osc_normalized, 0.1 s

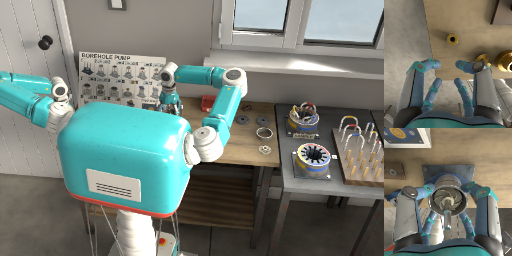R 420 -27 129, 0 1 -100, -59 -81 -1, 67, tips 0 -40 123, 40 0 123, 0 40 123, -40 0 123. L 287 418 60, -1 0 -100, 79 -62 0, 42, tips 0 28 123, 27 0 123, 0 -28 123, -27 0 123. Camera -933 -469 1247, 74 18 -65, 25 -97 2

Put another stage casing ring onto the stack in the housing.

[0.000, 0.000, 0.000, 0.000, 0.000, 0.000, 0.18, 0.000, -0.075, 0.035, 0.107, 0.000, 0.067, 0.000, 0.108, 0.067, -0.108, 0.000, 0.067, 0.000, 0.000, 0.000, 0.000, 0.000, 0.000, 0.33, 0.000, 0.000, 0.000, 0.000, 0.000, 0.000, 0.000, 0.000, 0.000, 0.000, 0.000, 0.000]
